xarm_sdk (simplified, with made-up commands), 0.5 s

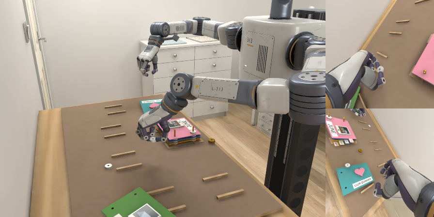R 440 -349 147, 1 0 -100, 83 56 1, 19, tips 17 23 107, 17 71 107, 6 43 74, -10 40 66, -22 39 59. L 580 114 70, 1 0 -100, -87 49 -1, 7, tips 18 -31 106, 18 -62 108, 6 -44 64, -10 -42 57, -22 -41 52. Base. Camera 815 876 518, -31 -87 -39, -94 34 -2
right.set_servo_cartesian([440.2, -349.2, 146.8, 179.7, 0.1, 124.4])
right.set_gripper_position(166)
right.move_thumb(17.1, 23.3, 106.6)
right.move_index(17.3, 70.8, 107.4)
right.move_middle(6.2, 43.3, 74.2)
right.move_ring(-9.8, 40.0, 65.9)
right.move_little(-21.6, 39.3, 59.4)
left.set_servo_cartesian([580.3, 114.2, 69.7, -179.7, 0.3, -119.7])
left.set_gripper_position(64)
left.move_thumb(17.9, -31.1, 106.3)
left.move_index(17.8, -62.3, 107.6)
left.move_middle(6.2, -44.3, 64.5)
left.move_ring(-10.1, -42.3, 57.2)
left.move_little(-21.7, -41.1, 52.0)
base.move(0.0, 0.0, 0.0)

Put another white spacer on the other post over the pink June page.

right.set_servo_cartesian([440.3, -349.2, 146.9, 179.7, 0.2, 124.3])
right.set_gripper_position(168)
right.move_thumb(17.1, 23.1, 106.6)
right.move_index(17.3, 70.9, 107.3)
right.move_middle(6.2, 43.3, 73.8)
right.move_ring(-9.8, 39.9, 65.9)
right.move_little(-21.3, 38.9, 59.1)
left.set_servo_cartesian([491.2, 60.9, 87.4, -180.0, 0.1, -119.7])
left.set_gripper_position(0)
left.move_thumb(17.8, -33.2, 105.2)
left.move_index(18.3, -58.2, 105.7)
left.move_middle(6.2, -44.3, 64.6)
left.move_ring(-10.7, -43.2, 56.4)
left.move_little(-21.0, -40.2, 52.7)
base.move(0.0, 0.2, 0.0)
